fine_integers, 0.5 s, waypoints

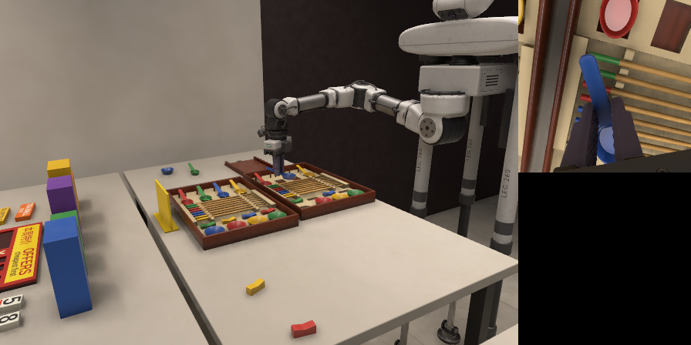R 606 -359 89, 0 1 -100, -88 -47 0, 14. Base. Camera 1232 778 492, -41 -86 -30, -89 44 -4
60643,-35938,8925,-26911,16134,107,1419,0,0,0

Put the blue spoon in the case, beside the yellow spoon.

49422,-47748,7793,-22854,21520,106,820,-15,-24,-1
